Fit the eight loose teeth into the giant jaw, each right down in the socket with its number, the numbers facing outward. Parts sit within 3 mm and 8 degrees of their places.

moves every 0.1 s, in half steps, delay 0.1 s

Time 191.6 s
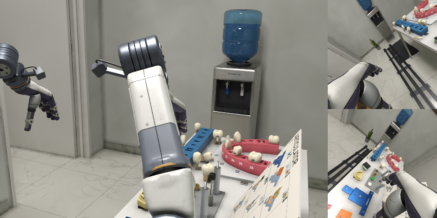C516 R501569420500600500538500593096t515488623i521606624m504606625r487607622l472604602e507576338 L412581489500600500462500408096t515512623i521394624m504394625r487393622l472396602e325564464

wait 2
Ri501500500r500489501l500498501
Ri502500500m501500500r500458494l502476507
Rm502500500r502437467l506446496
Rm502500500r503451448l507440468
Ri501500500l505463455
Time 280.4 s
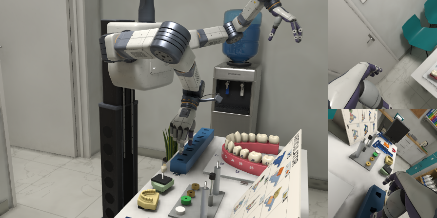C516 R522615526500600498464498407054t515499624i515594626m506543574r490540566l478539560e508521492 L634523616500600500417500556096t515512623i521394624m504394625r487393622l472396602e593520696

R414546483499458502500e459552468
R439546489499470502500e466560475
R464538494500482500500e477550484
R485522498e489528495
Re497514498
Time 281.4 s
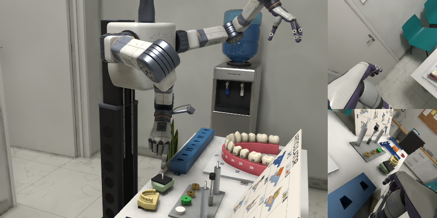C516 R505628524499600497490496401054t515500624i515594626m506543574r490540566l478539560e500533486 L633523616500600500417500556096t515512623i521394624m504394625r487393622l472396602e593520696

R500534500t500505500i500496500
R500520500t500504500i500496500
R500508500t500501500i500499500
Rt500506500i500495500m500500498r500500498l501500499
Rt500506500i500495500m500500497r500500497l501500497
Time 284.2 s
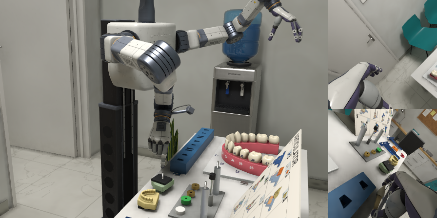C516 R505627524499600496490496401044t515506624i515588625m506544567r490542560l478541554e500534486 L634523616500600500417500556096t515512623i521394624m504394625r487393622l472396602e593520696

R550456507498498496500
R577462512497498493500m500500501
R601476515497498493500i500496500l500500501
R608490515497498493500
R610506516497498493500i500497500m500500501
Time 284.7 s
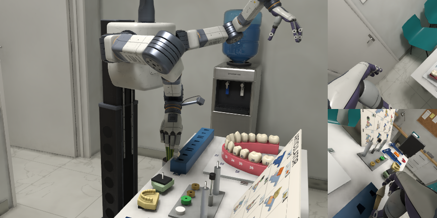C516 R519618525503600494492495400044t515506624i515588625m506544569r490541562l479540556e504527489 L633523616500600500417500556096t515512623i521394624m504394625r487393622l472396602e593520696

R608516515496498491500t500503500r500500501
R604524514496498491500m500500501l500500501
R593528512496498491500m500500501
R571532510i500497501r500500501
R548532506499498495500m500500501e520532521
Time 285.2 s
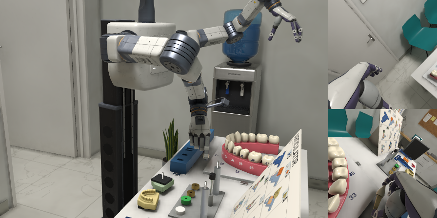C516 R545622529509599491492492401045t515506624i515588625m506544571r490541563l478540557e516530498 L634523616500600500417500556096t515512623i521394624m504394625r487393622l472396602e593520696

R524528503i500496500e504534505
R506524501t500506500i501493500m500500499r500500499e493538496
R498516499t500507500m500500498r499500498l500500498
R498510499m500500497r499500497
R500506500i500493500m500500497l501501498
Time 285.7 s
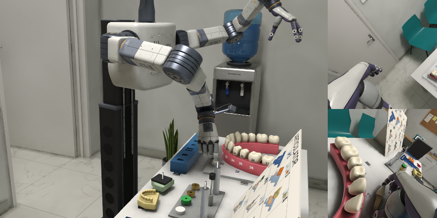C516 R551629530511599491493492401044t515506624i515588625m506544570r490541562l478540557e518537500 L634522616500600500417500556096t515512623i521394624m504394625r487393622l472396602e593520696

Rr500501498l501501498
hold
Rt501505500i500494500
Ri500495500
Rt500502500i500497500
R500502500t499500500i500499500
R500500500t500498500i500502500
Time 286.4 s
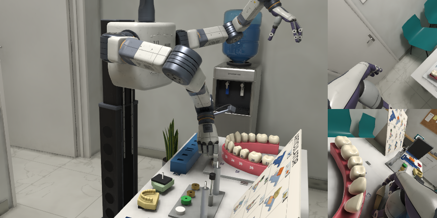C516 R551629530512599491493492401044t515507624i515588625m506544567r490542559l479541554e517538500 L633523616500600500417500556096t515512623i521394624m504394625r487393622l472396602e593520696

Rt500495500i500504500
R499486502t500493500i500505500m500500502r500500502l500500501
R497462501500498500500t500493500i500503500m500500504r500498503
R485450502502482501500t501514501i500487500m500500507r500499506l500498506
R459458506508456502500t501514500i500487500m500500505
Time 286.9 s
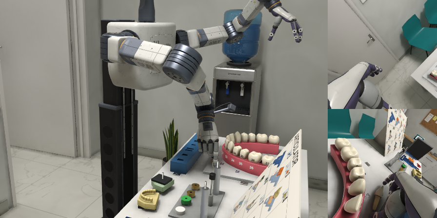C516 R551626530512599491494492401053t514500624i515594625m506544569r490541561l478541555e517536499 L634523616500600500417500556096t515512623i521394624m504394625r487393622l472396602e593520696

R444474511509436508500t500512500i500488500
R442484511506426513500t500510500i500488500
R456492511501426517500t500509500i500489500e459462471
R470496507497426517500t500508500i500495500e443490458
R487498502499426509500t500502500i500497500e417514447
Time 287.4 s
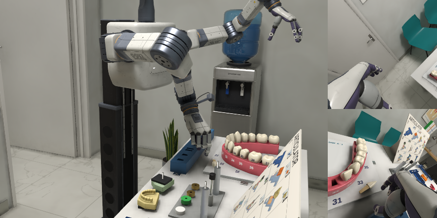C516 R540619532506600501543498410023t515520624i515573625m506544574r490540566l478539560e508524491 L633522616500600500417500556096t515512623i521394624m504394625r487393622l472396602e593520696

R500500493504424498500t500499500i500498500e382528435
R514504485514428488500t500503499i500493499m500500498r500500498l501501498e350534432
R524506480529434480500t500503500i500497500m500499500r500499500l501500499e324544439
R533508476540442477500t500501500i500501500m500500501r500500501e320550458
R536510472549448478500r500500501l500500501e354542479
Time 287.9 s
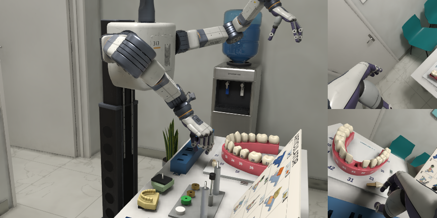C516 R541620531505599511587501451016t515524624i515567625m506543573r490540565l479539559e478530477 L634522616500600500417500556096t515512623i521394624m504394625r487393622l472396602e593520696

R537510471554456481500e415520493
R534510474556464485500e485486498
R537512478554470488500
R534512479546476490500
R529516480536482494500
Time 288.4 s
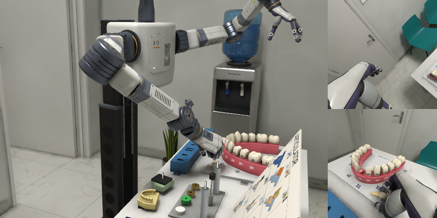C516 R548622528507584554599501487018t515524624i515570625m506544575r490540566l479539560e464531475 L633522616500600500417500556096t515512623i521394624m504394625r487393622l472396602e593520696

R513512489524488498500
Re523504505
hold
R500500500
hold
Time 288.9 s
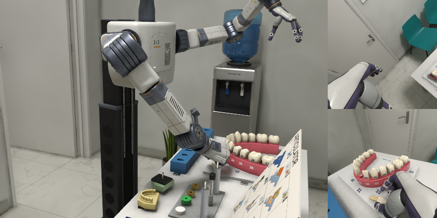C516 R552624526503573568600500496018t515524624i515570625m506544575r490540566l479539560e477528477 L634522616500600500417500556096t515512623i521394624m504394625r487393622l472396602e593519696

R502506501
R502520501500502500500
R500530500t500505500i500496500
R498532499
R501524498i500495500
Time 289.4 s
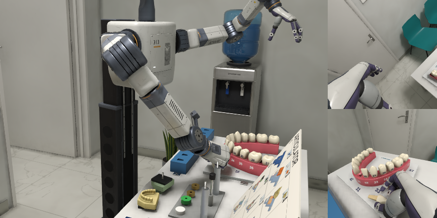C516 R552627526503573568600500495017t515525624i515569625m506544575r490540566l479539560e477531477 L634523616500600500417500556096t515512623i521394624m504394625r487393622l472396602e592520696

R500514500t500504500i500495500
Rt500504500
Rt499501500i500498500
Rt499504498i500495498m500500498r500500498l500500498
Rm500500497r500500497
Rt500506499i501494499m500500497r500500497l501500497
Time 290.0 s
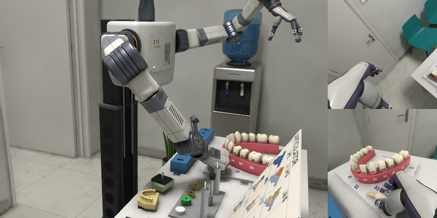C516 R552630526504573568600500495009t516529624i515563625m506544574r490540566l479539559e477534477 L633523616500600500417500556096t515512623i521394624m504394625r487393622l472396602e592520696

Rm500500497r500500497
Rt499506499m500500497r500500497l501501498
Rm500500497l500501498
R500498500
R500494500m500500497r500501498l500501498
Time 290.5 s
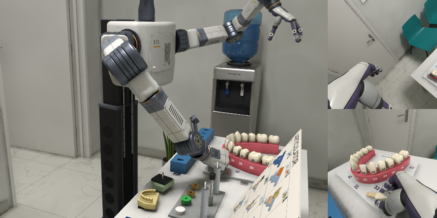C516 R552630526504573568600500495008t516530624i516562626m506544569r490540561l479540555e477534477 L633523616500600500417500556096t515512623i521394624m504394625r487393622l472396602e592520696

R500486500t499504499i500496498
R500478500t501504499m500500499
R500472500i500496499m500500501r500501501l500499501
R500472500
R502480501
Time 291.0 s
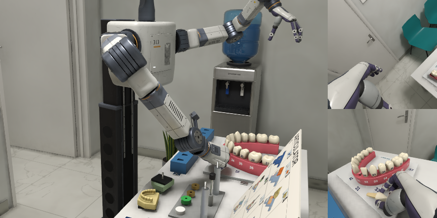C516 R552626526504573568600500495008t515530624i515563625m506544567r490541559l479541554e476531476 L634523616500600500417500556096t515512623i521394624m504394625r487393622l472396602e592520696

hold
R500498500
hold
hold
R502476504493500500500
R507450511483502501500
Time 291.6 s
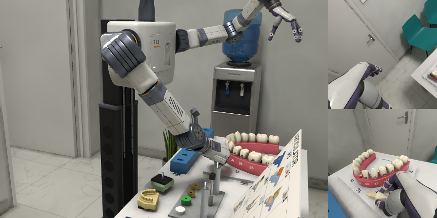C516 R552624526504573568600500495008t516530624i515563625m506544567r490542560l478540554e476528476 L634523616500600500417500556096t515512623i521394624m504394625r487393622l472396602e592520696

R517424529461502502500
R521418546440504503500
R525424555426504506500e518458509
R527438556421504506500e555486517
R528452554420504508500i501494498e597492529
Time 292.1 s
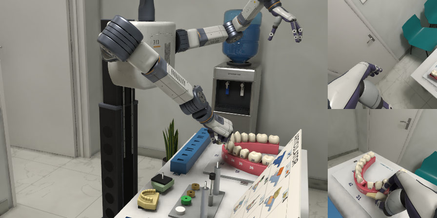C516 R556609532503593537600500493008t516530624i515563625m506544567r490542560l478540554e475517477 L633522616500600500417500556096t515512623i521394624m504394625r487393622l472396602e592519696

R529462555419506507500t501505499r500500499e642482559
R528470557419506507500m500500499l500501499
R528482557420506508500
R529496555422506509500t500506499e667502642
R528514550426506506500e645532647
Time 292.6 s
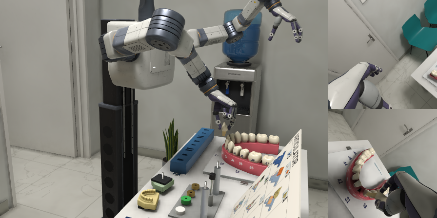C516 R562600543498596471599499489008t516530624i515562625m506544567r490542560l478541554e508511494 L634523616500600500417500556096t515512623i521394624m504394625r487393622l472396602e593520696

R521532539443506505500e604548617
R513542522463504503500t500505499i500496499e563554578
R505532510482502503500m500500501e530542539
R501516503l501499501e511520513
Rt500504499r500500501
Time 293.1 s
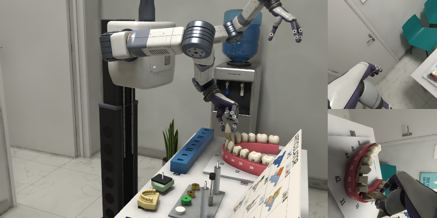C516 R566605550492575435599498486008t516530624i515563625m507544567r490542559l478541554e531520518 L634523616500600500417500556096t515512623i521394624m504394625r487393622l472396602e592519696

hold
hold
R500506500497504501500e502518501
R500512500495508504500e506528506
R500516500e503534502
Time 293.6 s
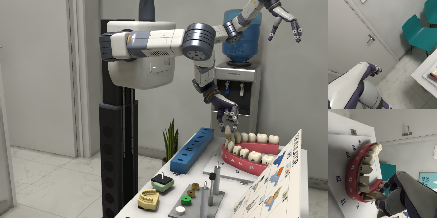C516 R566606550491574434599499485008t516530624i515563625m507544567r490542560l479540555e531522519 L634523616500600500417500556096t515512623i521394624m504394625r487393622l472396602e592520696

R502516501e501528498
R500518500e497534493
R500516500e499530495
R498518499e496534495
R500516500e495528492
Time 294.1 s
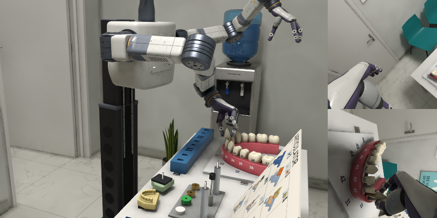C516 R566610551488574433598500483008t516530624i515563625m507544567r490542560l479540555e531530518 L634523616500600500417500556096t515512623i521394624m504394625r487393622l472396602e592520696

R500512500e496524495
Re498512499
hold
hold
R501510498
R501522498e497526498
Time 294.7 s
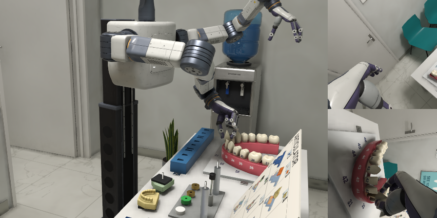C516 R566612551488574433599500483008t516530624i515563625m507544567r490542560l479540555e531534517 L634523616500600500417500556096t515512623i521394624m504394625r487393622l472396602e592520696

R500530500
R500532500
R502526501e498528503
R502518501e496528500
R500510500
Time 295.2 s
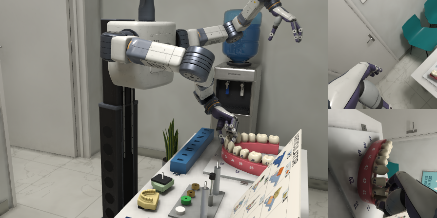C516 R567618550488574433599500483008t516530624i515563625m507544567r490542560l479540555e530540517 L634523616500600500417500556096t515512623i521394624m504394625r487393622l472396602e592520696

hold
hold
hold
R501502498500502500500t501503500i500498500
Rt501500500i500500501
R500500500t500498500i500502500
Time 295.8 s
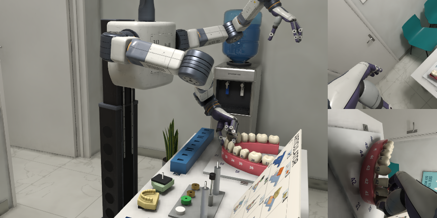C516 R567619551488574433598500482009t515529624i515563625m507544567r490542560l479540555e530542517 L634523616500600500417500556096t515512623i521394624m504394625r487393622l472396602e592520696

R500492500t500496500i500504500
R500474500i500503499
R498450499m500500501r500500501l500500501
R496428500i500502500m500499503r500500502l500500502
R490414501t500495500i500506501m500500505l500499504
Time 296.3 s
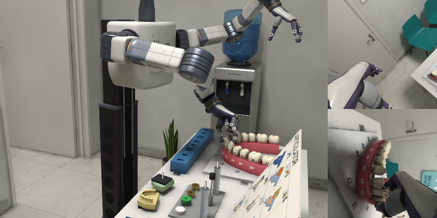C516 R567615550488574433598500482015t515525625i515567625m507544568r490542561l479540555e530539516 L634523616500600500417500556096t515512623i521394624m504394625r487393622l472396602e592520696

R475406503t500483500i500518501m500500505r500500502l500499503e494432487 Le500500500
R458404503t500473500i500528500m500500502r499500502l500500502e492416490
R443410505t501471499i500528499m500500502l500500501e493396503
R436420505t500478498i500520497r500500502e491384518
R439438507e491396523
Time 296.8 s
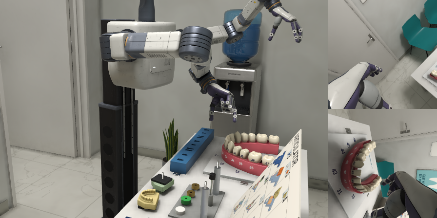C516 R559592551489574434598499482056t515499625i515596626m507543573r490542564l478539559e528520513 L634523616500600500417500556096t515512623i521394624m504394625r487393622l472396602e593520696

R450456505r500499501e489420522
R470476503r500499501e494456513
hold
hold
hold
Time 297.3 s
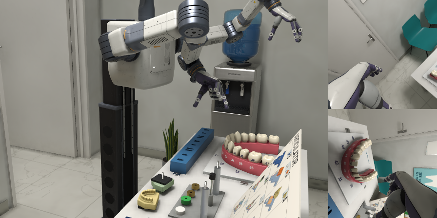C516 R549582552488574433598499482072t515488623i515605623m507543574r490541566l478539559e526504517 L634522616500600500417500556096t515512623i521394624m504394625r487393622l472396602e593520696

hold
hold
hold
hold
hold
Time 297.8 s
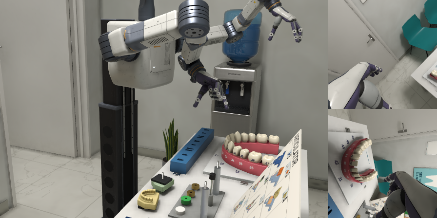C516 R549583552488574433598500482072t515488623i515605623m507543574r490540566l478539559e526504517 L634523616500600500417500556096t515512623i521394624m504394625r487393622l472396602e593520696

hold
hold
hold
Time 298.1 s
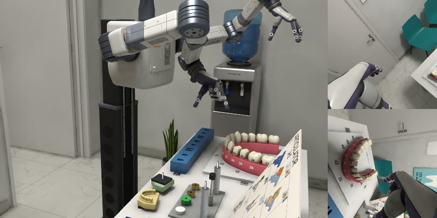C516 R549583552488574433598500482072t515488623i515605623m507543574r490540566l478539559e526504517 L634523616500600500417500556096t515512623i521394624m504394625r487393622l472396602e593520696

hold
hold
hold
hold
hold
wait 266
done
